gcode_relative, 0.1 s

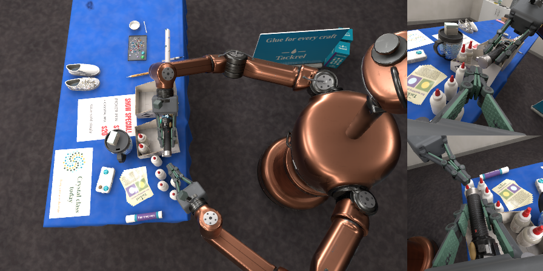R 807 -24 173, 3 82 -58, 100 0 5, 30. L 791 84 171, 52 -76 -39, -83 -56 0, 0. Camera 686 256 1161, -2 -29 -96, -100 4 1

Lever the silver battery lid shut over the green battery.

T1 G91 G1 X0.4 Y0.2 Z-0.5 A-0.4 B0.0 C0.0 S70.0
T2 G91 G1 X-2.7 Y2.2 Z1.7 A0.0 B0.0 C0.0 S40.0
